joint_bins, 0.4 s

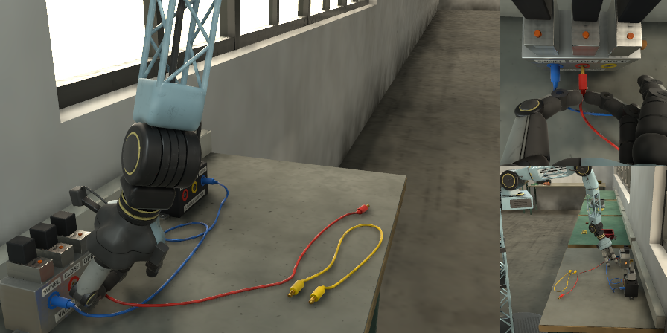R joints 27 74 17 102 34 -30 51, 737 -191 46, 42 -22 -88, -40 -92 4, 1, tips 0 -14 159, 30 102 173, 0 10 161, -30 102 173. Torso joints 853. Camera 499 535 514, 1 -94 -34, -100 -1 0

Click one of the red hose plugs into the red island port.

127 128 127 127 129 129 127 0 128 128 128 128 128 128 128 128 128 128 128 128 128
